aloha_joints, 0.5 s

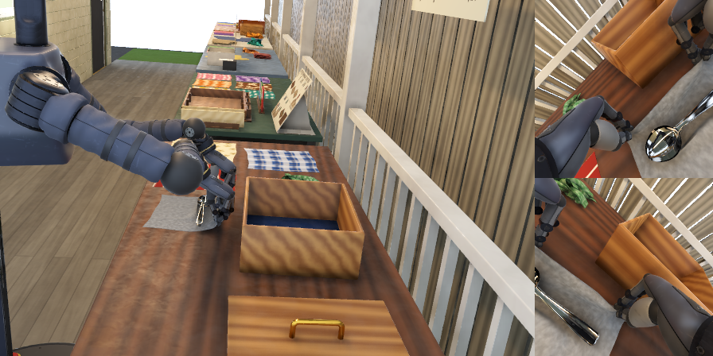R joints 66 21 -93 101 28 -86 96, 523 -30 41, 0 0 -100, 98 -18 0, 0, tips 14 40 125, 24 47 125, 7 50 126, -10 43 56, -22 42 51. L joints 33 33 -39 95 41 -65 8, 579 166 38, 0 0 -100, -88 47 0, 0, tips 14 -39 125, 24 -47 125, 6 -49 126, -10 -43 56, -22 -42 51. Torso joints 695. Base. Camera 152 -1453 686, 32 89 -33, 95 -31 8
[0.570, 0.581, -0.674, 1.664, 0.707, -1.129, 0.138, 0.00, 0.014, -0.039, 0.125, 0.024, -0.047, 0.125, 0.006, -0.049, 0.126, -0.010, -0.043, 0.056, -0.022, -0.042, 0.051, 1.145, 0.372, -1.629, 1.762, 0.490, -1.493, 1.675, 0.00, 0.014, 0.040, 0.125, 0.024, 0.047, 0.125, 0.007, 0.050, 0.126, -0.010, 0.043, 0.056, -0.022, 0.042, 0.051, 0.695, 0.000, 0.000, 0.000]

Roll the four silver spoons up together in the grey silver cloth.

[0.557, 0.615, -0.658, 1.740, 0.716, -1.167, 0.166, 0.00, 0.021, -0.084, 0.098, 0.016, -0.027, 0.114, 0.003, -0.028, 0.112, -0.010, -0.044, 0.055, -0.021, -0.041, 0.051, 1.151, 0.377, -1.619, 1.823, 0.497, -1.544, 1.687, 0.00, 0.022, 0.086, 0.097, 0.016, 0.026, 0.113, 0.003, 0.028, 0.111, -0.011, 0.043, 0.056, -0.021, 0.041, 0.051, 0.695, 0.000, 0.000, 0.000]
